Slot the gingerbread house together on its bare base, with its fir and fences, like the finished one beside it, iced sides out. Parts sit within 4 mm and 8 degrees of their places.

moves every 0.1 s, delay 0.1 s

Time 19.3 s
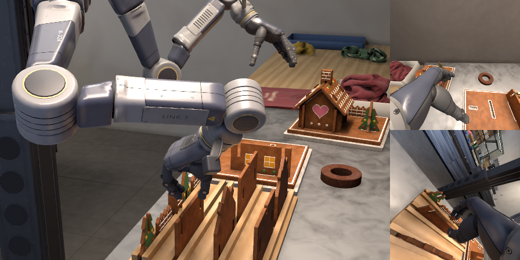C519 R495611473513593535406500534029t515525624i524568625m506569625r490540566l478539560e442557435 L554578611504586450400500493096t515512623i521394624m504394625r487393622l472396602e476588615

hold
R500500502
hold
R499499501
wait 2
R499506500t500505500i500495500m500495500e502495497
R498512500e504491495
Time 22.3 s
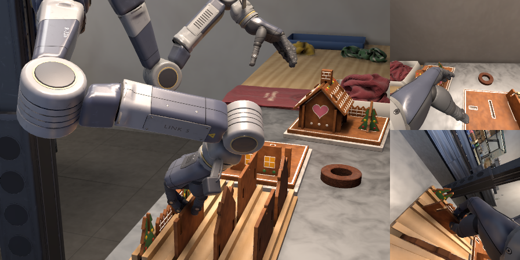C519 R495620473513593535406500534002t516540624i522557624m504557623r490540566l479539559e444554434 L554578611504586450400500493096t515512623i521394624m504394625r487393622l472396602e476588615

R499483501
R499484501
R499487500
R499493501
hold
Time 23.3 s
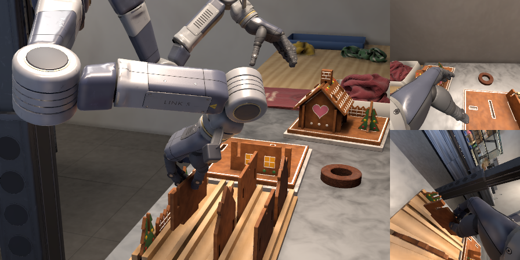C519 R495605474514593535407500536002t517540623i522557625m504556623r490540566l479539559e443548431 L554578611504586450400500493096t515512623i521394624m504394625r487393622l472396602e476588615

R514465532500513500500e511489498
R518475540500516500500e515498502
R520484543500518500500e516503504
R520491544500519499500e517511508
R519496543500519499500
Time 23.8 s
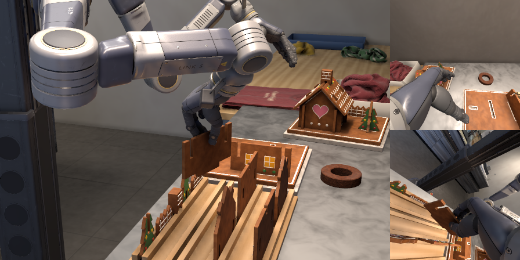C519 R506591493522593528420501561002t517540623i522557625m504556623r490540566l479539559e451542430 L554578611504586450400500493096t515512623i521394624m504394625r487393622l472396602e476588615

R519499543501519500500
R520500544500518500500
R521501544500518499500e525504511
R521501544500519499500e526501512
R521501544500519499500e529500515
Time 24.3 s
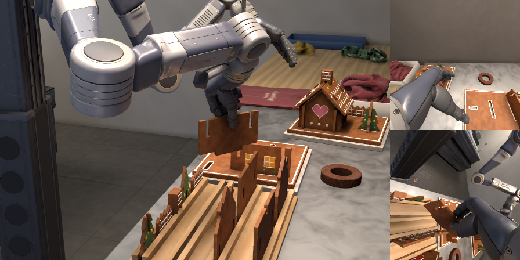C519 R518591517531593518446501584002t517540623i522557625m504556623r490540566l479539559e462547436 L554578611504586450400500493096t515512623i521394624m504394625r487393622l472396602e476588615

R521501545500519499500e531499518
R521501544500519499500e533497521
R521501544500519499500e534495524
R521502544500519500500e535494528
R521504543500519500500
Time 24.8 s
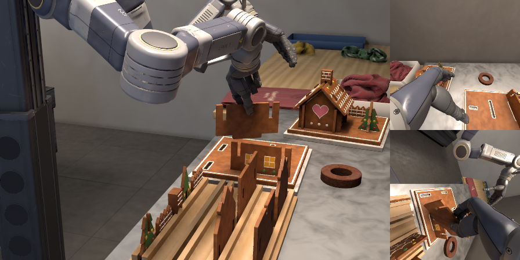C519 R531591541535594505480502598002t517540623i522557625m504556623r490540566l479539559e480545446 L554578611504586450400500493096t515512623i521394624m504394625r487393622l472396602e476588615

R521506543500518499500
R521512543500518499500
R521518541499518499500
R518527536499516499500
R515535529500513499500e509516536
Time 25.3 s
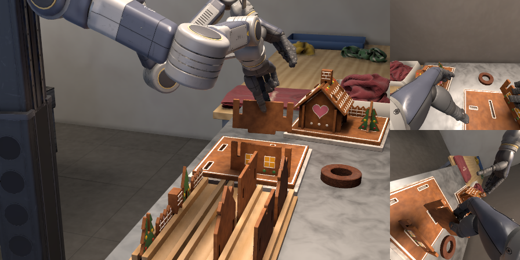C519 R543598564534594493514503599002t517540623i522557625m504556623r490540566l479539559e497545467 L554578612504586450400500493096t515512623i521394624m504394625r487393622l472396602e476588615

R510537517500508499500e502517525
R505535507500504499500e497517515
R501528501e496513508
R499518499
R499508498
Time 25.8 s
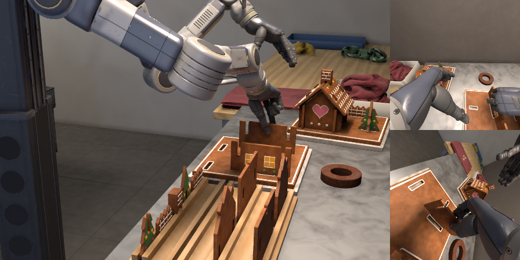C519 R547615571533594489525502597002t517540623i522557625m504556623r490540566l479539559e499554479 L554578612504586450400500493096t515512623i521394624m504394625r487393622l472396602e476588615

hold
hold
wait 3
R499499497
hold
hold
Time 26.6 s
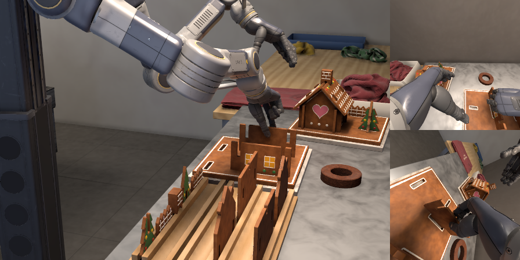C519 R547616571533594489525502597002t517540623i522557625m504556623r490540566l479539559e498555479 L554578612504586450400500493096t515512623i521394624m504394625r487393622l472396602e475588615

hold
R499500499
R500502498
R500503498
R499503499
R499504499
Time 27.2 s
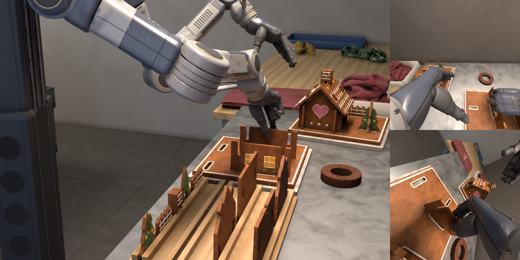C519 R547618570533594489525502597002t517540623i522557625m504556623r490540566l479539559e498555479 L554578612504586450400500493096t515512623i521394624m504394625r487393622l472396602e476588615

R499505499499500499500
R499506500
R498506500
R498504499
hold
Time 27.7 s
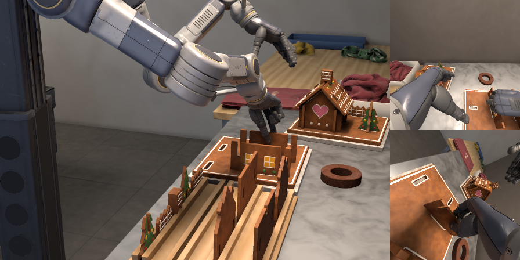C519 R548620570534593488525503597001t516540623i522557625m504556623r490540566l479539559e497556480 L554578612504586450400500493096t515512623i521394624m504394625r487393622l472396602e475588615

hold
Rt501511496i499494498m500495498
R498501499t500504499i500498500m500498500
R498500499t500499500i500501500m500501500
Rt500498500i500502500m500502500
Rt500497500i500503500m500503500
R498499500t500496500i500504500m500504500
R498498500500500499500t500489500i501509500m501509501
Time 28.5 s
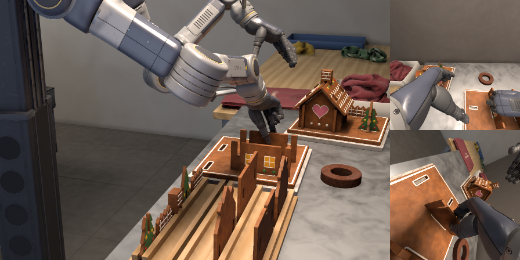C519 R547620570534593488525503597007t516537624i522560625m503558623r490540566l479539559e497557479 L554579612504586450400500493096t515512623i521394624m504394625r487393622l472396602e476588615

Rt500489500i501507500m502508501
Ri501505500m502506501
R499498499t499496501m502503501
R498489501i501501501
R497480501
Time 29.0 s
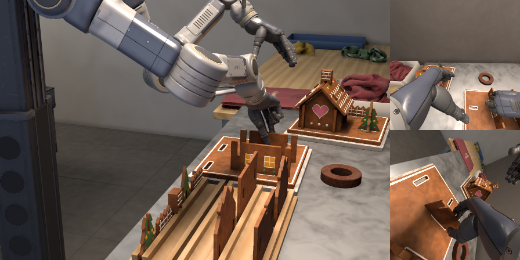C519 R547620570534593488525503597028t516525624i523569625m506568625r490540566l479539559e497557479 L554578612504586450400500493096t515512623i521394624m504394625r487393622l472396602e476588615

R496475497501504502500
R496474491503508504500e501492490
R498479484505512505500e497495485
R499486479505515506500
R500489477505515507500
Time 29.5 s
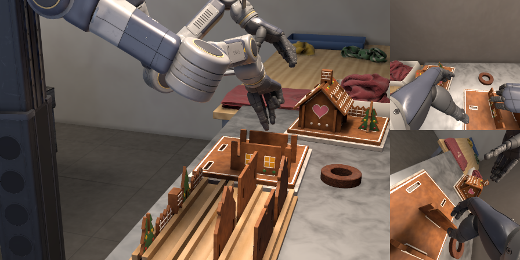C519 R546608567528595489535500594029t515525625i524569626m506569625r490540566l479539559e497553475 L554578612504586450400500493096t515512623i521394624m504394625r487393622l472396602e476588615

R500490476506515508500
R499492477506516508500
R499492477506516507500
R500493477505516507500
R500493477505516507500
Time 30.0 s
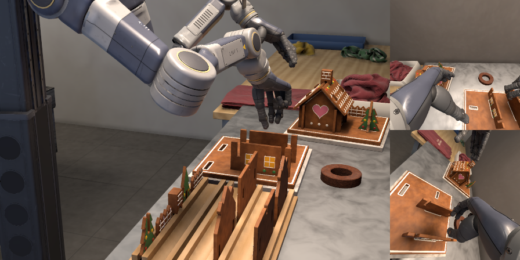C519 R545603554512599494562497578029t515525625i524569626m506569625r490540566l479539559e490557466 L554578612504586450400500493096t515512623i521394624m504394625r487393622l472396602e475588615

R500494476505516507500e489503487
R500494475506516507500e489502487
R500494476506515507500
R500494476506515507500
R500494475506516505500
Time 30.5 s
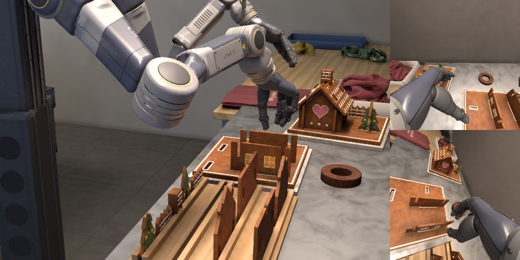C519 R545600542498600504583499556029t515525625i524569626m506569625r490540566l479539559e483559458 L554578612504586450400500493096t515512623i521394624m504394625r487393622l472396602e476588615

R499494475508516502500
R498495475509516501500
R499495475509516500500e476511490
R499495475508515500500
R498496476508515501500
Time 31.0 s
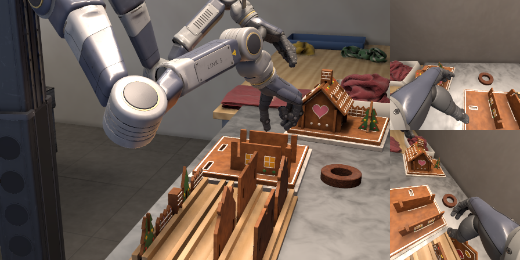C519 R545597528497598521596497527029t515525625i524569626m506569625r490540566l479539559e470566452 L554578612504586450400500493096t515512623i521394624m504394625r487393622l472396602e476588615

R498496476509516501500
R499496476509516500500
R498497476509515500500
R498498476509515501500
R498499476509516501500e477511504
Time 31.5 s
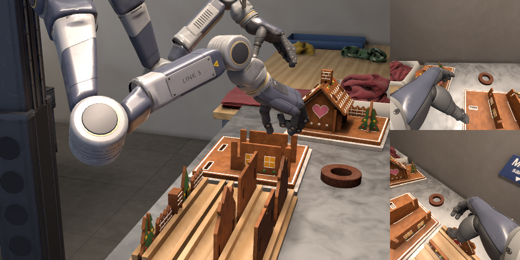C519 R544595515506593537600495497029t515525625i524569626m506569625r490540566l479539559e455574452 L554578612504586450400500493096t515512623i521394624m504394625r487393622l472396602e476588615

R498500477508516500500e478510505
R498502480508514500500
R498505483507511500500
R498510489504507500500
R499512495501503501500
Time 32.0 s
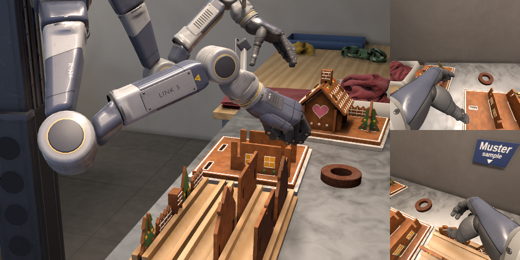C519 R544596504517585549595499469029t515525625i524569626m506569625r490540566l479539559e443580456 L554578611504586450400500493096t515512623i521394624m504394625r487393622l472396602e476588615

R499507499
R499502500500500500500
hold
hold
hold
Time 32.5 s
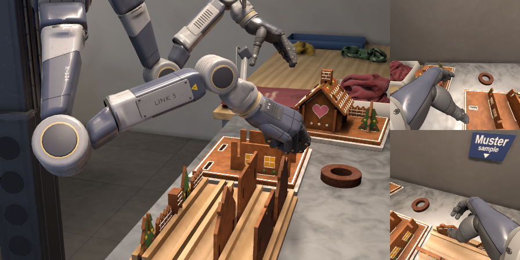C519 R544599503518585550594500466029t515525625i524569626m506569625r490540566l479539559e440582458 L554578611504586450400500493096t515512623i521394624m504394625r487393622l472396602e476588615

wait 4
R499507501t500506499i500493499m500495500
R499514501
R499518500t500505500i500495500m500495500
R499518500t500504499i500499499m500499499
R499516500t500501500i500499500m500499500e495503504
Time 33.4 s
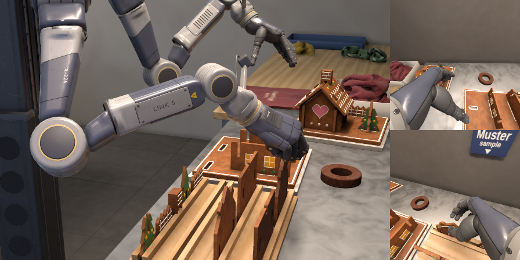C519 R544604503518585550594500466018t515530624i524563625m506564625r490540566l479539559e439584460 L554578612504586450400500493096t515512623i521394624m504394625r487393622l472396602e476588615

R499513500t500503499i500497499m500497499r500500499e496502503
R499508499t501508498i499495499m500495499r500500497l500500498e498501502
Rt500501500i500501500m500499500r500501500l501500500
Rt500497501i500503501m500502501r500500501l500500501
Rl500500501
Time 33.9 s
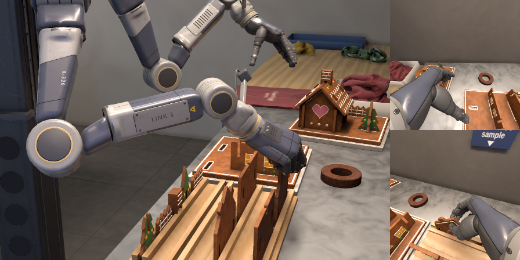C519 R544610503518585550594500466008t516536623i523559624m506560624r490540564l479539558e437585462 L554578611504586450400500493096t515512623i521394624m504394625r487393622l472396602e476588615

Rt500504501i498497500m499496500
Rt501510499i498493498m499493497
Rt501512498i498493498m499493497
Rt502514496i499493498m499493497
Rt502516494i499493497m499493496
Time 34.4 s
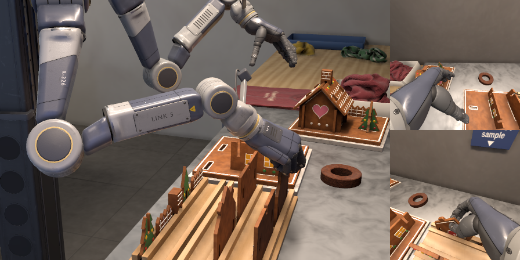C519 R544610503518585550594500466004t516538624i522558624m505557623r490540566l478539560e437585462 L554578612504586450400500493096t515512623i521394624m504394625r487393622l472396602e476588615

hold
Ri500493497
hold
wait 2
R498494500
R498489500
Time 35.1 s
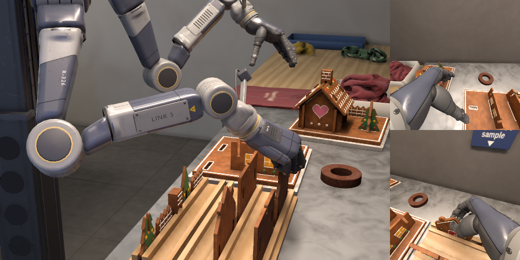C519 R544610503518585550594500466002t516540624i522557624m504557623r490540566l478539560e437585462 L554578611504586450400500493096t515512623i521394624m504394625r487393622l472396602e476588615

R499485501
R499483501
R499484500
R499488500
R499493500
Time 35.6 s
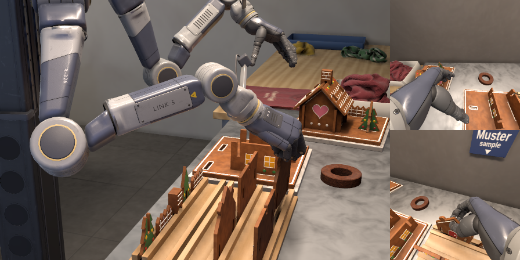C519 R544602503518585550594500466002t516540624i522557624m504557623r490540566l478539560e439584460 L554578612504586450400500493096t515512623i521394624m504394625r487393622l472396602e476588615

R499497500
hold
hold
R498489501e505496494
R498478503e510493490
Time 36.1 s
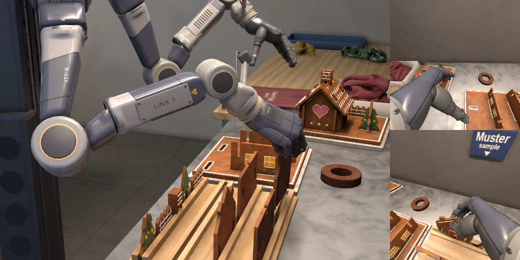C519 R544601503518585550594500466002t516540624i522557624m504557623r490540566l478539560e440583459 L554578611504586450400500493096t515512623i521394624m504394625r487393622l472396602e476588615

R496468509e516491490
R494462517e522490491
R492465528500499499500e527491496
R490472537e529494501
R489480543501499500500e529496507
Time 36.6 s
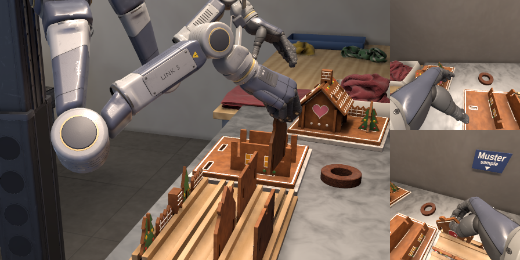C519 R542583513518585550594499467002t516540624i522557624m504556623r490540566l478539560e449579455 L554578611504586450400500493096t515512623i521394624m504394625r487393622l472396602e476588615

R488487546501498500500e528498512
R487494548e527500516
R487498548500498499500e526500519
R487500548501498499500e526500521
R487501548501498499500e526500523
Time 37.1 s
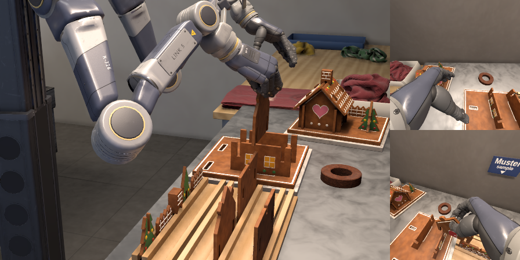C519 R536579539517584551595498470002t516540624i522557624m504556623r490540566l478539560e465578462 L554578612504586450400500493096t515512623i521394624m504394625r487393622l472396602e476588615

R487503546e524499526
R488506544500498499500e520499526
R489510536e512501521
R492513526501499500500e505503515
R495513513
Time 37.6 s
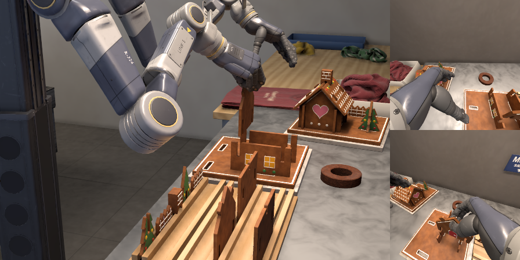C519 R530583562517584552596498472002t516540624i522557624m504556623r490540566l478539560e477578475 L554578612504586450400500493096t515512623i521394624m504394625r487393622l472396602e476588615

R497511503
R499506499
R499501499
hold
hold
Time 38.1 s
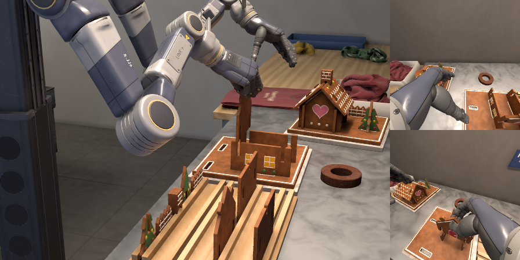C519 R530587565517584552596498473002t516540624i522557624m504556623r490540566l478539560e475579477 L554578612504586450400500493096t515512623i521394624m504394625r487393622l472396602e476588615

R499501498500499499500
R499503497
R499505498
R499506499
R498508499
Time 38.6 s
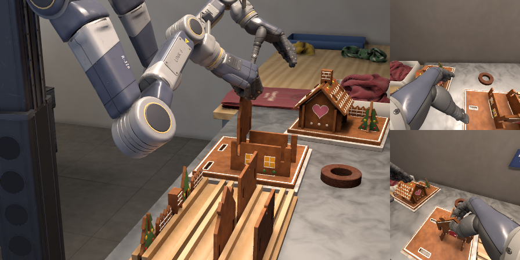C519 R530589564517583553596497474002t516540624i522557624m504556623r490540566l478539560e473580476 L554578612504586450400500493096t515512623i521394624m504394625r487393622l472396602e476588615

R498510499
R499513499
R499517499e492503497
R499518500
R499518499
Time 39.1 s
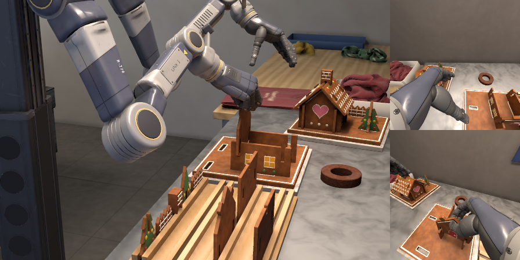C519 R530596564517583552596497473002t516540624i522557624m504556623r490540566l478539560e469583475 L554578612504586450400500493096t515512623i521394624m504394625r487393622l472396602e476588615

R499518499
R498519500
R498517500
R499512501e498501499
R499512501
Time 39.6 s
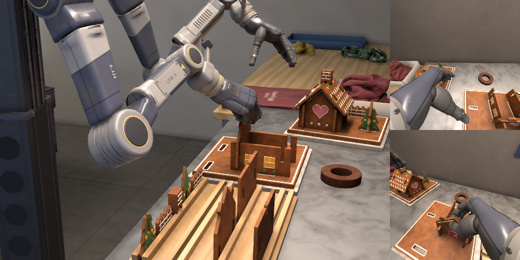C519 R530604563517583553596497473001t517540624i522558624m504556622r490540566l478539560e463585475 L554578611504586450400500493096t515512623i521394624m504394625r487393622l472396602e476588615

R499511502
R498508502
hold
hold
R498503502499500500500
R498502502498500499500
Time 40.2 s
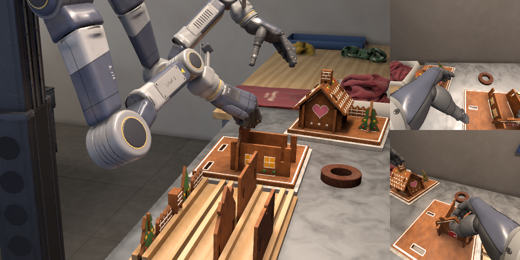C519 R530606563518583553596497473001t517540623i522558624m504556622r490540566l478539560e462585475 L554578611504586450400500493096t515512623i521394624m504394625r487393622l472396602e476588615

R498501503498500499500
R498501503499500499500
R498502502499500499500
hold
R498504501
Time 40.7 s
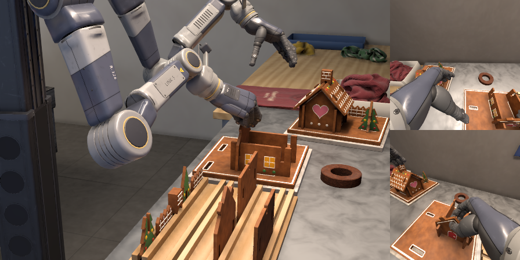C519 R530606564520584551596494473001t517540623i522558624m504556622r490540566l478539560e462586475 L554578612504586450400500493096t515512623i521394624m504394625r487393622l472396602e476588615

R498506501
hold
R498505502
hold
hold
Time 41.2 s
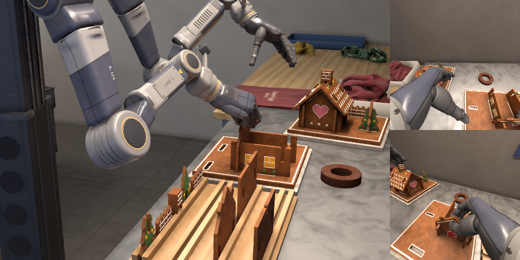C519 R530607564520584551596493473001t517541623i522558624m504556622r490540566l478539560e462586475 L554578611504586450400500493096t515512623i521394624m504394625r487393622l472396602e476588615

R498503501t501511496i499494498m500495498
R499502501500500500500t500504499i500498499m500498499
R499501500t500499500i500501500m500501500
R499500500t500498500i500502500m500502500
R499500500t500497500i500503500m500503500
Rt500496500i500504500m500504500
Rt499488500i501509501m501509501
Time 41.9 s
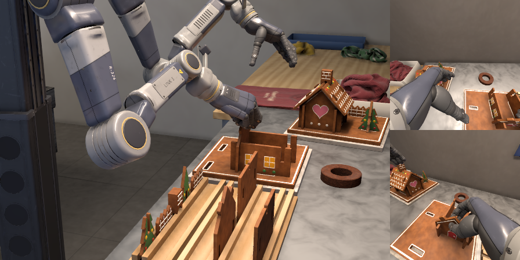C519 R530607564520584551596493473008t517537624i522561624m503559623r490540566l478539560e462586475 L554578612504586450400500493096t515512623i521394624m504394625r487393622l472396602e476588615

Ri501506501m502507502
Ri501504501m502505502
Rt499496501m502502502
R499493499m501502501
R499483499e510496500
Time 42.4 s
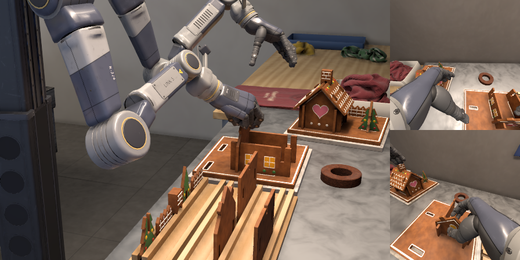C519 R530607564520584551596493473028t515525624i523568625m506568625r490540566l478539560e462586475 L554578612504586450400500493096t515512623i521394624m504394625r487393622l472396602e476588615

R498475496499500500500i501500500e514493499
R496471489496500501500e515491497
R494474476492501502500e513490492
R492482461488502504500e509489485
R491490451485502506500e505488481
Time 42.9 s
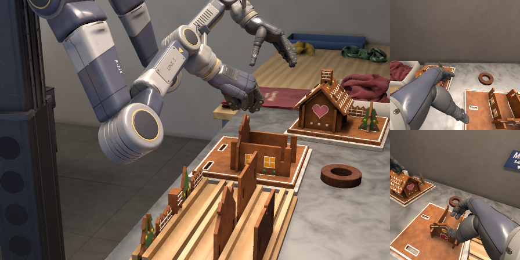C519 R528594556519588543596493473029t515525625i524568625m506569625r490540566l478539560e468582473 L554579612504586450400500493096t515512623i521394624m504394625r487393622l472396602e476588615

R491494448483501507500e502488479
R491497448482501507500e500487479
R490499448482502506500e499487479
R490499448482502506500e498487478
R490499448482502507500e497485478
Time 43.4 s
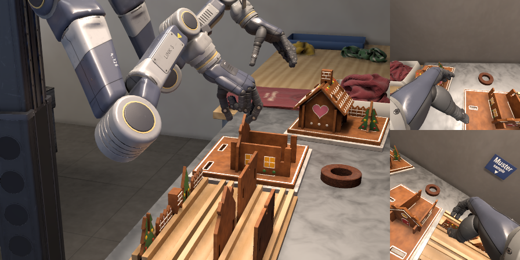C519 R522592526508599513596496471029t515525625i524568625m506569625r490540566l478539560e468576462 L554579612504586450400500493096t515512623i521394624m504394625r487393622l472396602e476588615

R491500448482502507500e495484478
R491501448481502507500e493484478
R490501448482502507500e491483478
R490500449482502506500e489482477
R491502449482502506500e486482478
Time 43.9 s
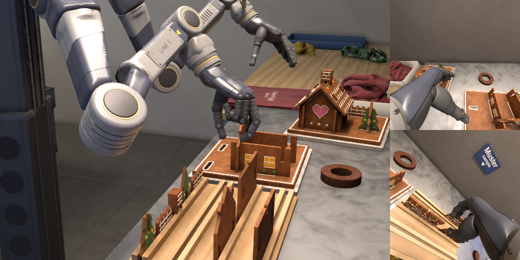C519 R517592496494598479595499469029t515525625i524568625m506569625r490540566l478539560e463567449 L554578612504586450400500493096t515512623i521394624m504394625r487393622l472396602e476588615

R491504449483502506500e484481478
R491507453485501506500
R492510460487501505500
R495513471490501503500
R497514486495501502500
